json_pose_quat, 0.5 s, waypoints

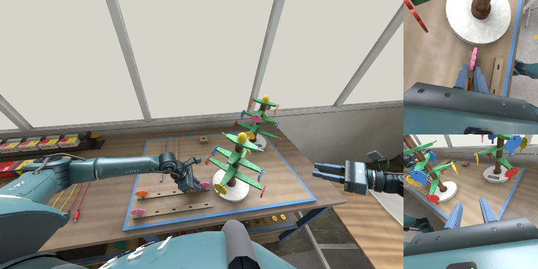R 515 -359 175, 43 80 -43, 88 -47 0, 40. L 421 101 55, 18 -47 -86, -94 -34 0, 16. Base. Camera 113 18 618, 75 16 -64, 21 -98 0
{"right": {"position": [0.515, -0.359, 0.175], "rotation": [0.275, -0.725, -0.434, -0.459], "gripper": 0.040}, "left": {"position": [0.421, 0.101, 0.055], "rotation": [0.148, 0.791, -0.553, 0.215], "gripper": 0.016}, "base": [0.000, 0.000, 0.000]}

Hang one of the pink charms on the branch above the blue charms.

{"left": {"position": [0.421, 0.101, 0.056], "gripper": 0.000}}
